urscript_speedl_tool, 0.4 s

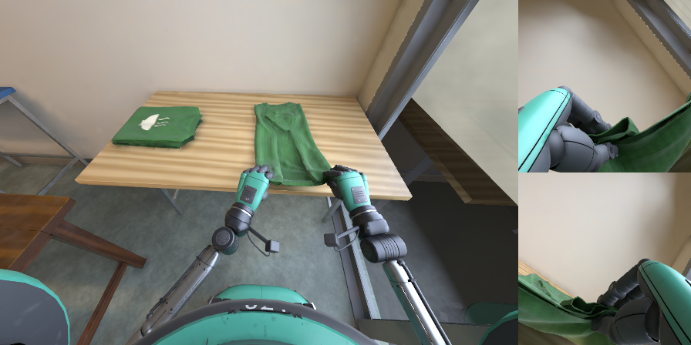R 206 413 320, -15 58 80, -8 -81 58, 0, tips 15 39 126, 21 54 126, 2 50 126, -12 47 121, -27 48 109. L 31 413 320, 37 51 78, -20 86 -47, 0, tips 15 -39 125, 22 -52 126, 4 -51 126, -13 -47 121, -28 -49 110. Base. Head 3 46. Camera 1326, 0 78 63, 100 0 0

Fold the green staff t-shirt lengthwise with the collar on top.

speedl(in_tool([0.000, 0.006, -0.001, 0.03, 0.00, 0.00]), a=5) # right
rq_move(255) # right
set_thumb([0.000, 0.000, 0.000]) # right
set_index([0.000, 0.000, 0.000]) # right
set_middle([0.000, 0.000, 0.000]) # right
set_ring([0.000, 0.000, 0.000]) # right
set_little([0.000, 0.000, 0.000]) # right
speedl(in_tool([-0.003, -0.004, 0.000, 0.08, 0.22, 0.13]), a=5) # left
rq_move(255) # left
set_thumb([0.000, 0.000, 0.000]) # left
set_index([0.000, 0.000, 0.000]) # left
set_middle([0.000, 0.000, 0.000]) # left
set_ring([0.000, 0.000, 0.000]) # left
set_little([0.000, 0.000, 0.000]) # left
set_base([0.000, 0.000, 0.000])
set_head([0.00, 0.00])
